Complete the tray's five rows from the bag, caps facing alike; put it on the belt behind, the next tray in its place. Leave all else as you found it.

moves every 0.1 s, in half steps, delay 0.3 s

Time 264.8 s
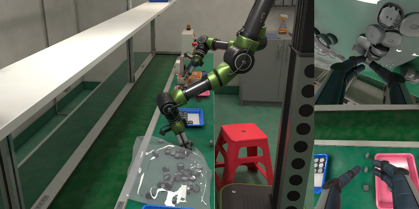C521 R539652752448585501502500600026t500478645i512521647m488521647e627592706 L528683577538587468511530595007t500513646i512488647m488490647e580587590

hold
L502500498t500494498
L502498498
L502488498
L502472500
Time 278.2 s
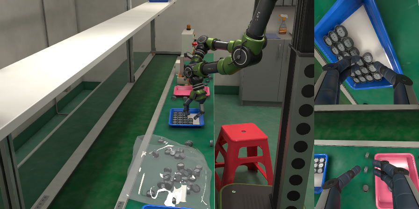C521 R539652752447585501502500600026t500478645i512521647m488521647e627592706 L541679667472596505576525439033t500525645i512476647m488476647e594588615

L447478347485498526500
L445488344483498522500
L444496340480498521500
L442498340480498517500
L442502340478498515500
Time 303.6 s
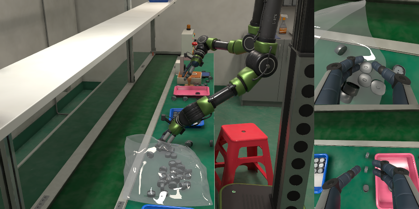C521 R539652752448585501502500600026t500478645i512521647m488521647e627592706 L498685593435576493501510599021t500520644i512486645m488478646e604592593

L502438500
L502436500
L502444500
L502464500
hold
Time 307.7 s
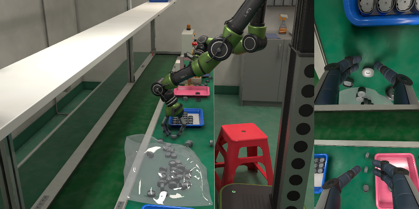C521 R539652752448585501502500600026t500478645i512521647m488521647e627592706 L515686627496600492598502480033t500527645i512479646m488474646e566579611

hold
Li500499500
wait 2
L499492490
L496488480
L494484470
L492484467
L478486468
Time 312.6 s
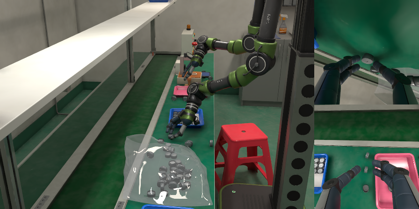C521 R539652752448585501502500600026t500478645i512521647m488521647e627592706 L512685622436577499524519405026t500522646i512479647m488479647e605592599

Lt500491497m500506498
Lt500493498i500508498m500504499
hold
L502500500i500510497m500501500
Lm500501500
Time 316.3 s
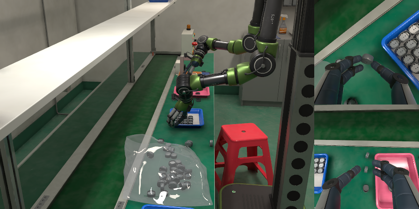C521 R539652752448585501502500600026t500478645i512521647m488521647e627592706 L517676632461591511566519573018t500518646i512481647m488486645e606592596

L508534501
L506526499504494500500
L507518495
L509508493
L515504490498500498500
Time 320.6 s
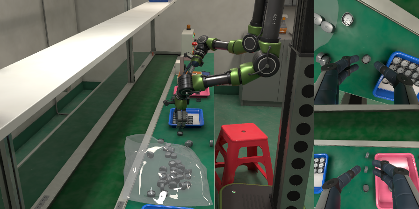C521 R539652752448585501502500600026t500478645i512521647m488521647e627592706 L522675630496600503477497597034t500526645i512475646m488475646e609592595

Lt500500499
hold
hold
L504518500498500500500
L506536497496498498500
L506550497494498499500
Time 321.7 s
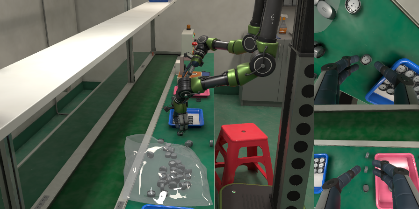C521 R539652752448585501502500600026t500478645i512521647m488521647e627592706 L523682631503600498463503593035t500526645i512475646m488475647e606592596

hold
Lt500497501i500503501m500505500
Lt500496501i500504501
L502498500t500496500i500505500m500506500
Lt500494500i500506500m500505500
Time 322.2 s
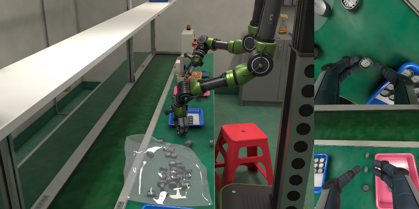C521 R539652752447585501502500600026t500478645i512521647m488521647e627592706 L523685631503600497463504593034t500526645i512475646m488475647e604592597

Lt500496499i500503499m500503499
Lt500494498i500505498m500505498
Lt500494498
hold
Lm500505498
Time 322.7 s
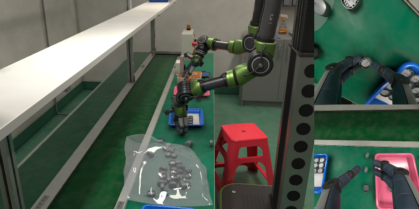C521 R539652752448585501502500600026t500478645i512521647m488521647e627592706 L523685631503600497463504593023t500521646i512481647m488481647e604592597

hold
Li500503500m500506499
hold
hold
L502486500502500502500t500494498i500503499
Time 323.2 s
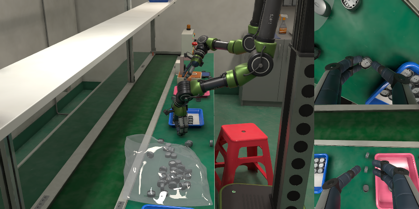C521 R539652752448585501502500600026t500478645i512521647m488521647e627592706 L523685631503600497463504593021t500520645i512482646m488481646e604592597

L503470506503504506500t500493498m500507498
L511454521508514519500i500503499
L521444542514526535500i500503499
L535442576519546554500
L545444605514562567500t500493498i500504499m500508497
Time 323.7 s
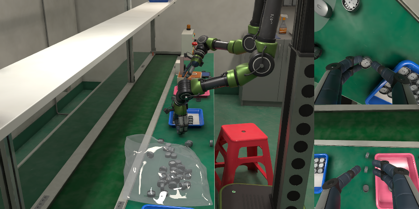C521 R539652752448585501502500600026t500478645i512521647m488521647e627592706 L523683631502600498464503593021t500520645i512483646m488481647e605592596

L552454631502574566500t500492498m500509497
L556470646484578554500
L555488656466578532500
L552506663449576510500
L547520657436570486500
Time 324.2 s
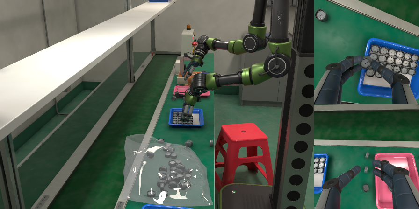C521 R540652752447585501502500600026t500478645i512521647m488521647e627592706 L530672649467594511501489599020t500519645i512483646m488481647e620592591

L542530644428562469500
L534526613435548462500
L524516580447534464500
L515506544469520476500
L508500519484508486500
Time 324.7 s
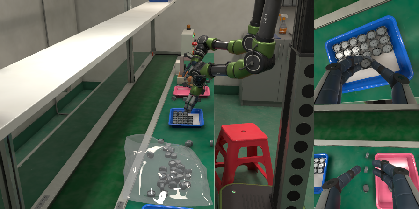C521 R539652752448585501502500600026t500478645i512521647m488521647e627592706 L540676679469595492549523584021t500519645i512482646m488481647e605592603

hold
Lt500495498i500503499m500506498
hold
hold
hold
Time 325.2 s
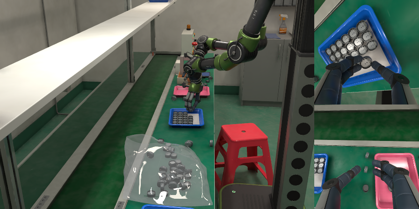C521 R539652752447585501502500600026t500478645i512521647m488521647e627592706 L542677686480595477561531573021t500519645i512482646m488481647e591586622

L502510500502510500500
L502520498502518500500
L502528496502520500500
L502528496500518500500
L502524498
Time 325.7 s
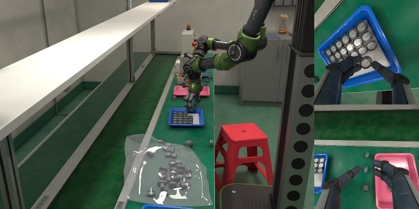C521 R539652752447585501502500600026t500478645i512521647m488521647e627592706 L542678687480595478563530572021t500520645i512482646m488481647e591586623

L502518500t500496499i500502500m500505499
Lt500499500i500501500m500502500
Lt500501500i500499500m500499500
Lt500502500i500498500m500498500
Lt500503500i500497500m500497500
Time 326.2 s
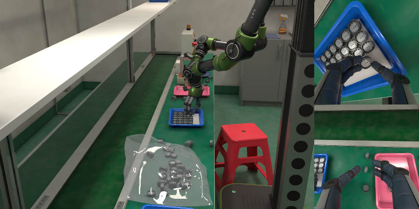C521 R539652752448585501502500600026t500478645i512521647m488521647e627592706 L542683687478595480569530565021t500520645i512482647m488481647e589584625

hold
hold
Li500498500m500498500
hold
hold
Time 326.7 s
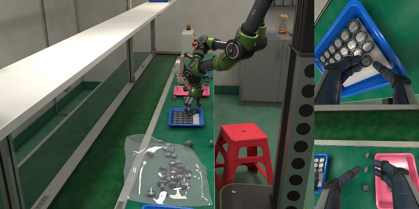C521 R539652752448585501502500600026t500478645i512521647m488521647e627592706 L542684687478595480570530565029t500524645i512478647m488477647e588584626

L502484496
L499468490500502502500t500502500i500498500m500499500
L492452471501510510500
L483446444500520520500
L471446407496532531500
L459452376488542538500
L450466353480548537500
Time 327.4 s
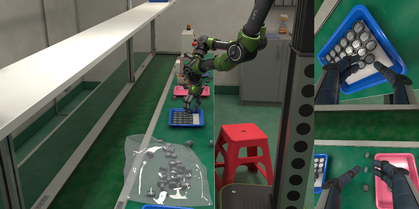C521 R539652752448585501502500600026t500478645i512521647m488521647e627592706 L541679685475595481570532564032t500525645i512476647m488476647e591586622

L444480342472548532500
L442490338464546522500
L440496336459544513500
L440498336452540502500
L438500336447536492500
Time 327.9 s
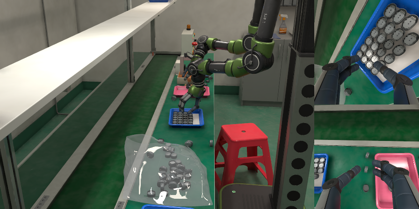C521 R539652752447585501502500600026t500478645i512521647m488521647e627592706 L531671660450585484576553538033t500526645i512476647m488476647e603592604

L438502336441532479500
L438506338438530469500
L438512342436526457500
L442518352435522449500
L451518379446514450500
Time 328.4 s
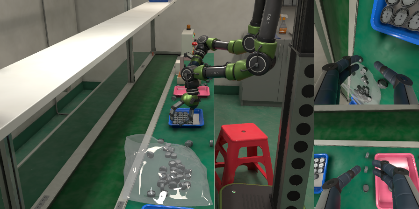C521 R539652752447585501502500600026t500478645i512521647m488521647e627592706 L519671627445579471583556498033t500526645i512476647m488476647e605592599

L463514410457510459500
L479508446475504473500
L491502473486502486500
hold
L502498496
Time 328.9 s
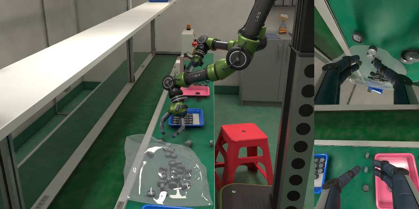C521 R539652752448585501502500600026t500478645i512521647m488521647e627592706 L508675602464577448593524471033t500526645i512476647m488476647e585588606

hold
hold
L502516498502492500500
L503534496504484500500
L505548493506478499500
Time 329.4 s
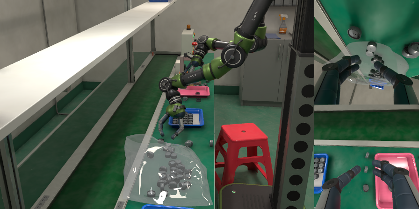C521 R539652752447585501502500600026t500478645i512521647m488521647e627592706 L508675600467577445593519470033t500526645i512476647m488476647e579586608

L505550493506480499500
L505542495504486500500
L504528498
L504514500502496500500
hold
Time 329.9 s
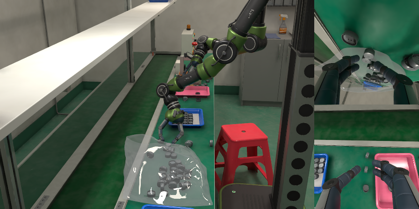C521 R539652752448585501502500600026t500478645i512521647m488521647e627592706 L508682599473578444596519480033t500526645i512476647m488476647e571582610

hold
Lt500496500i500505500m500505500
Lt500495500m500506499
L502500498i500505500m500506499
Lt500495500i500505500m500505500
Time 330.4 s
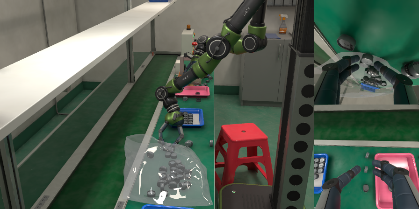C521 R539652752447585501502500600026t500478645i512521647m488521647e627592706 L508685599474579444597519483032t500525645i512476647m488476647e564577612

Lt500498499i500502499m500502499
Lt500495498i500504498m500504499
Lt500493498i500506498m500505498
Lt500497499i500504499m500502499
Lt500499500
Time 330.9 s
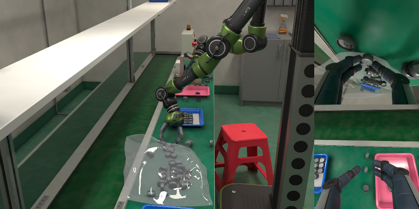C521 R539652752448585501502500600026t500478645i512521647m488521647e627592706 L508685599475579444597519483021t500520645i512481647m488483646e563577612

Lm500499501
hold
Lt500498500
hold
hold
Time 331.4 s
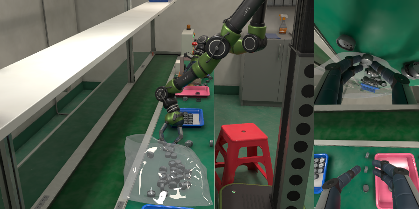C521 R539652752448585501502500600026t500478645i512521647m488521647e627592706 L508685599475579444597519483019t500519645i512481647m488485645e563577612

hold
L502486500t500497499m500501500
L502472500
L504452498
L504436498
L504434498t500496499i500505499m500501500
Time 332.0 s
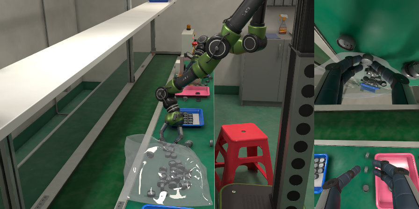C521 R539652752448585501502500600026t500478645i512521647m488521647e627592706 L508685599474579444597519483019t500519645i512481647m488485646e564578612

L502444498t500495498i500506498m500502499
L502464498t500494498i500507498
Lt500494498i500508498m500502499
L500492500t500497499i500506498m500499500
Lt500498500i500505499
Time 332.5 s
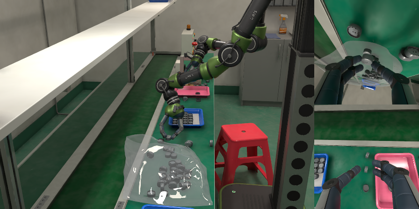C521 R539652752447585501502500600026t500478645i512521647m488521647e627592706 L509674599475579444597519483018t500519645i512481647m488486646e577585607

hold
hold
L528500517520484512500
L555500538541468523500t500498499
L590500562564446532500
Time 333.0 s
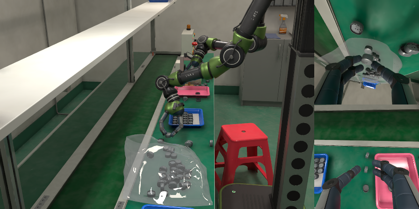C521 R539652752448585501502500600026t500478645i512521647m488521647e627592706 L508672599475579444597519483018t500519645i512481647m488487645e578585607

L608498576581434536500
L619498584591422533500t500497499
L622502588596418529500t500496499
L620510588597414518500i500506498m500501500
L617520584596416510500t500495499
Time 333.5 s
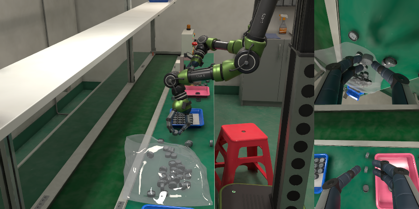C521 R539652752448585501502500600026t500478645i512521647m488521647e627592706 L519673607474588461593533512019t500519645i512481647m488486645e596591600

L601530572585426504500
L584538558568440500500
L555544536546460498500
L532544516526476499500
L517536504
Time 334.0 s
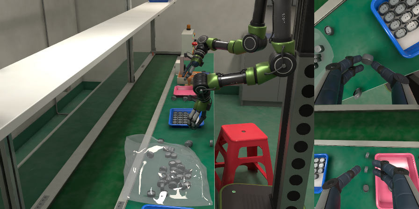C521 R539652752447585501502500600026t500478645i512521647m488521647e627592706 L543676625472596506564514576017t500519645i512481647m488487645e627591591

L508524499t500498499i500505498m500499500
L509514493i500505499
L511508491502500500500
L514504486
L514504486500500498500t500498499i500504499
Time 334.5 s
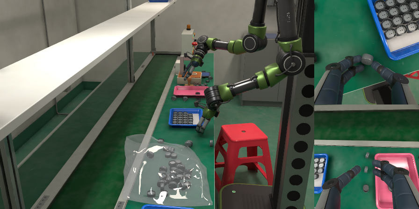C521 R539652752448585501502500600026t500478645i512521647m488521647e627592706 L550683630470593520549497587017t500518645i512481647m488487645e633590591

Lt500499500i500501500
Lt500501500i500499500
L504500498t500502500i500498500m500498500
Lt500504500i500496500m500496500
Lt500505500i500495499m500495500
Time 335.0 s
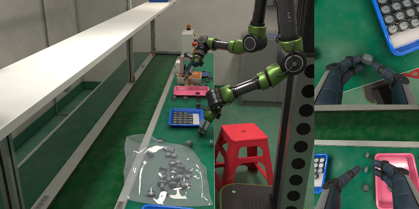C521 R539652752447585501502500600026t500478645i512521647m488521647e627592706 L552685628471593520548496587019t500519645i512481647m488486645e634590592

Lt500507500i500493499m500489500
Lt500506500m500490501
Lm500492501
Lm500495501
hold
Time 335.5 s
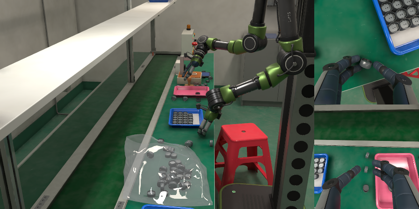C521 R539652752448585501502500600026t500478645i512521647m488521647e627592706 L552685628471594520548496587029t500525645i512476647m488481645e634590592

hold
hold
Lm500497500
Lm500497501
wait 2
L492498503
L485496508
L475492513
L471490514
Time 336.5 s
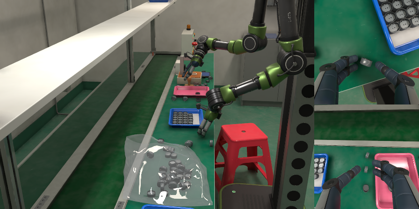C521 R539652752447585501502500600026t500478645i512521647m488521647e627592706 L552685628471594520548496587039t500529645i512472646m488473647e634590592

L462490505m500501499
L459492491
L471494479
L493496473
L511496472
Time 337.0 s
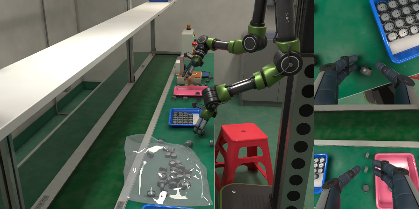C521 R539652752448585501502500600026t500478645i512521647m488521647e627592706 L547684630471594520548496587040t500529645i512472646m488472647e630591592

L519494476
L521494477
L522492479
L518480484498502500500
L517468488496506498500
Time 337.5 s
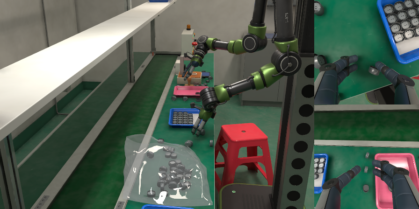C521 R539652752447585501502500600026t500478645i512521647m488521647e627592706 L546683625471594520548496587039t500529645i512472646m488472646e629591594

L516462496485520492500
L519464504474538485500t500497500i500504500m500503500
L522472513463560476500t500498500i500501500m500501500
L523482519456574469500t500495499i500504500m500503500
L519490520460572469500t500499500i500500501m500500501
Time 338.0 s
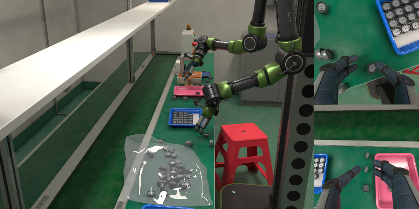C521 R539652752447585501502500600026t500478645i512521647m488521647e627592706 L549678622474595518553499585039t500529645i512472646m488472646e633590594

L514494516468558472500t500497500i500503500m500502500
L509496509481536480500t500500501i500501500m500501500
L506498503t500498499i500503499m500503499
Lt500501500i500501500m500501500
Li500500501
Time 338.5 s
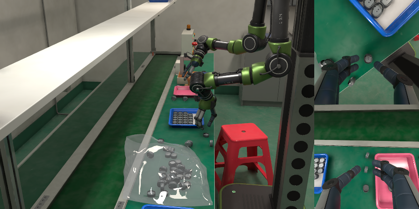C521 R539652752448585501502500600026t500478645i512521647m488521647e627592706 L553675625495600499585504553033t500525645i512475647m488475647e621592592

Li500499501
hold
L502508500
L506524497
L508540497
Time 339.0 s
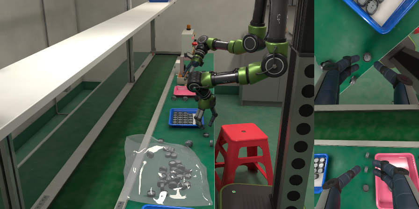C521 R539652752447585501502500600026t500478645i512521647m488521647e627592706 L554675626499600497587503549032t500525645i512476647m488476646e617592593

L507550495502502500500
L505546495
L504536498
L502522498
hold
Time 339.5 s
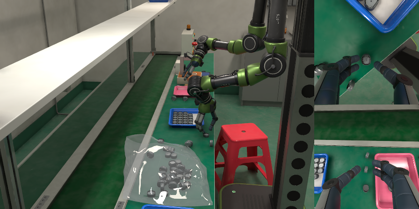C521 R539652752447585501502500600026t500478645i512521647m488521647e627592706 L555681625499600497587502549032t500525645i512476647m488476646e616592593

L502504500
hold
Lt500496500i500506499m500504500
hold
Lt500496500m500504500
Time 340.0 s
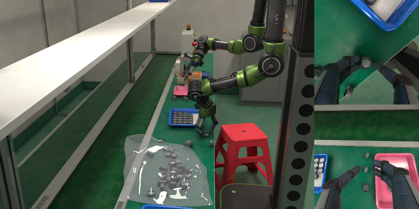C521 R539652752448585501502500600026t500478645i512521647m488521647e627592706 L555685625499600498588502548032t500525645i512476647m488476646e614592594

Lt500496500i500504500m500504500
Lt500496500m500504500
Lt500498500i500502500m500502500
Lt500495498i500504498m500504498
Lt500493497i500506498m500505498
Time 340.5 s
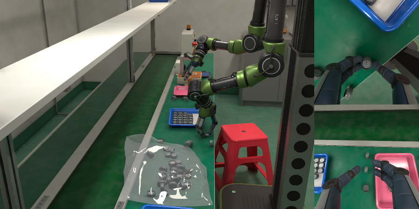C521 R539652752448585501502500600026t500478645i512521647m488521647e627592706 L555685625499600498588502548022t500520645i512482647m488481647e614592594

hold
Lt500492498i500506499m500506499
Lt500493498i500506498
hold
Li500507498
hold
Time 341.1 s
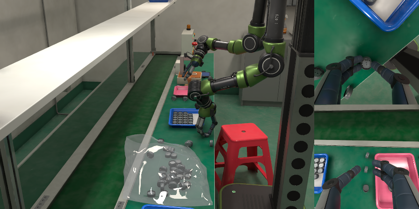C521 R539652752448585501502500600026t500478645i512521647m488521647e627592706 L555685625499600498588502548020t500519645i512483646m488481646e614592594

L502496498
L502486500500500502500
L501470506503502506500
L499454524510508515500
L494442549517516526500
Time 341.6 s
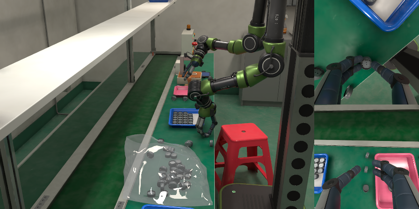C521 R539652752448585501502500600026t500478645i512521647m488521647e627592706 L555685625499600498588502548019t500519645i512483646m488482647e614592594

L492440584523526540500
L486442615524534551500
L482456637518540552500
L478472652512542547500
L475486660498542536500
